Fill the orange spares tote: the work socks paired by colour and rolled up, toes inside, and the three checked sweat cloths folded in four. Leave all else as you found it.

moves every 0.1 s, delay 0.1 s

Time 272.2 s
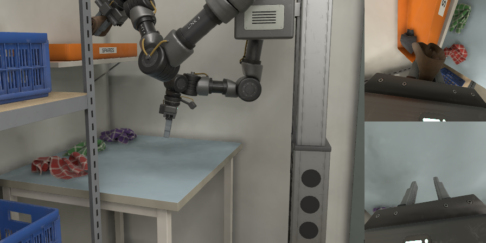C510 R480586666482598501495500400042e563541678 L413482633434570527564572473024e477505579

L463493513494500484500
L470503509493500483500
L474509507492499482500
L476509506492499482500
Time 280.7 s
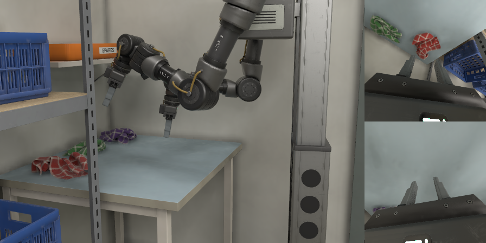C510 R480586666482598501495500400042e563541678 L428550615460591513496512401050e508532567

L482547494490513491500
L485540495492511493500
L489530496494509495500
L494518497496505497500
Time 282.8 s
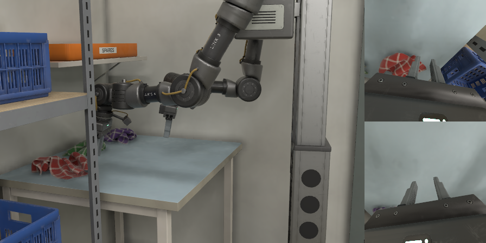C510 R480586666482598501495500400042e563541678 L421590600479598503487500401026e503530565

L500500500
hold
hold
B504500500
B517500500
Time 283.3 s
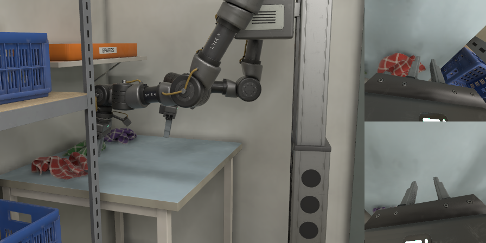C510 R479586666482598501495500400042e562541678 L421590599479598503487500401026e502530564

B533500499
B544500496
B547499495
B541499495
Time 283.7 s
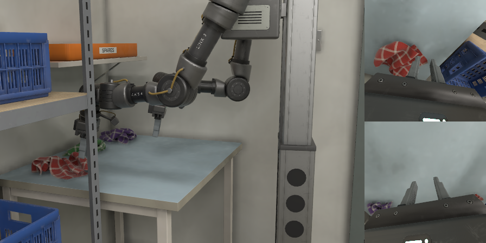C510 R463587669483598501495500400042e546541682 L404591602480598502488500401026e486530567

B527499497
hold
hold
hold
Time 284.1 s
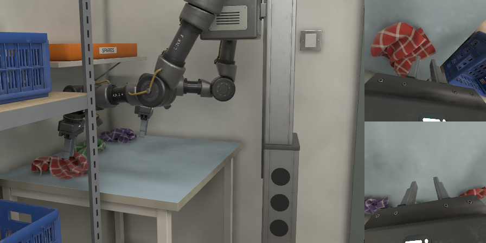C510 R456587672483599501494500400042e539541683 L397591605480598503487500401026e479530570

hold
hold
hold
hold
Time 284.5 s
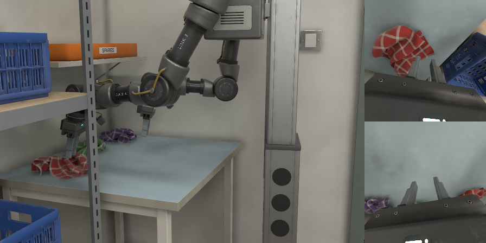C510 R456587671483598501495500400042e540541683 L398591604480598503487500401026e479530569

hold
hold
hold
hold
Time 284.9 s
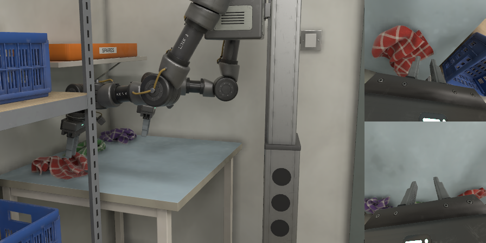C510 R457586671482598501495500400042e540541683 L399590604479598503487500401026e479530569

L497505500500500499500 B500500500
L496509499
L494515499500500498500
L492519498499500497500
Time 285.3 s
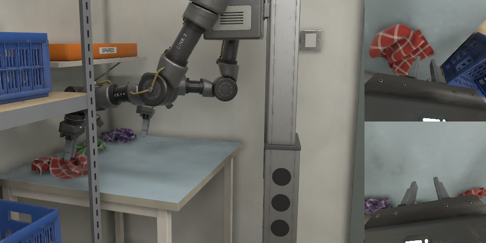C510 R457586671482598501495500400042e540541683 L397592604480598503487500401026e478529570

L490522499499500496500
L489523499500500496500
L491523499500500497500
L495522499
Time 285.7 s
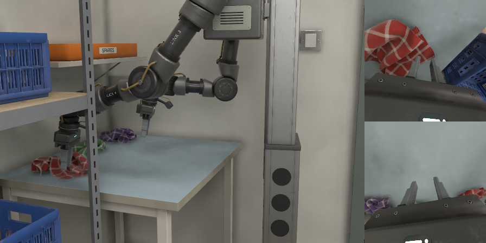C510 R457587671482598501495500400042e540541683 L393603603486599502487500401026e468522574

L498518500
L500514501500500500500
L500509501
L499506501
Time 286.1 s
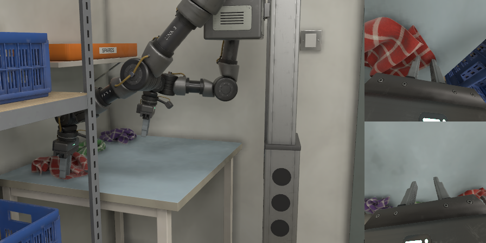C510 R457586671482598501495500400042e540541683 L393608604486599502487500401026e464518576

L500503500
hold
hold
L501503499500500500497
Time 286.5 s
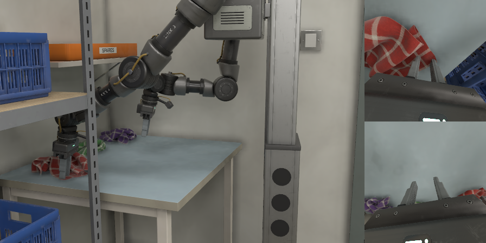C510 R457586671482598501495500400042e540541683 L392608604486599502487500401026e463517577

hold
hold
L501503499500500499497
hold
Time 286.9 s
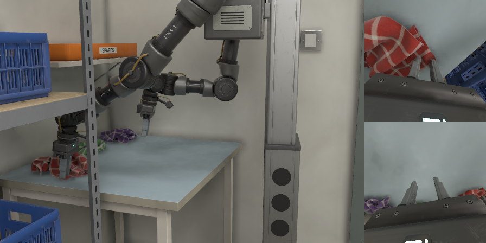C510 R457586671482598501495500400042e540541683 L392608604486599501487500401021e463517577

L501503500500500500497
hold
L501503499500500500497
hold
